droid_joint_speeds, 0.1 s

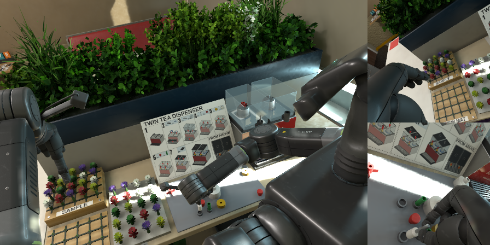R joints 70 -14 -95 78 43 -113 132, 394 117 892, 1 -1 -100, 73 -69 2, 0, tips 15 37 124, 16 54 126, 6 44 69, -9 40 61, -21 40 55. L joints 10 114 22 94 110 -81 12, 377 464 1313, 0 0 -100, -100 0 0, 96, tips 15 12 123, 21 -106 124, 4 -106 125, -13 -107 122, -28 -104 102. Torso joints 345. Base. Camera -143 393 1670, 74 -36 -56, -51 -85 -13

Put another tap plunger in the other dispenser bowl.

[0.69, 0.30, -0.15, 0.48, 0.94, -0.08, 0.57, 1.00, 0.000, 0.010, -0.003, 0.000, 0.000, 0.000, 0.000, 0.000, -0.014, 0.000, 0.000, -0.015, -0.002, 0.006, -0.014, 0.00, -0.01, 0.00, 0.01, -0.01, 0.00, 0.01, 0.00, 0.000, 0.000, 0.000, 0.000, 0.000, 0.000, 0.000, 0.000, 0.000, 0.000, 0.000, 0.000, 0.000, 0.000, 0.000, 0.003, 0.000, 0.000, 0.00]
